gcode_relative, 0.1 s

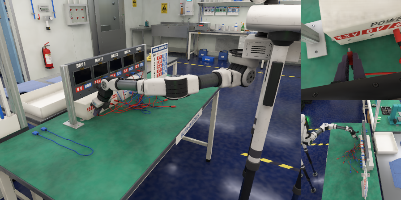R 928 257 48, 51 -3 -86, -5 -100 0, 10. Base. Camera 165 1074 587, 42 -82 -39, -89 -46 -1

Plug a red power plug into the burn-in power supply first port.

G91 G1 X0.7 Y-0.1 Z-0.8 A0.0 B0.0 C0.0 S0.0
